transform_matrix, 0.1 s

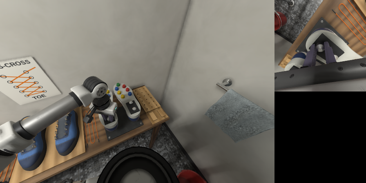R 505 156 173, 0 0 -100, 17 99 0, 21. Base. Camera 251 2 641, 70 1 -72, 2 -100 0
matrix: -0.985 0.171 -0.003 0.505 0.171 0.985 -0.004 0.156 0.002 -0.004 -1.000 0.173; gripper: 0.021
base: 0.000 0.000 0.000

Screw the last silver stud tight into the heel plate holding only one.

matrix: -0.800 0.600 0.000 0.505 0.600 0.800 -0.003 0.156 -0.002 -0.002 -1.000 0.174; gripper: 0.012
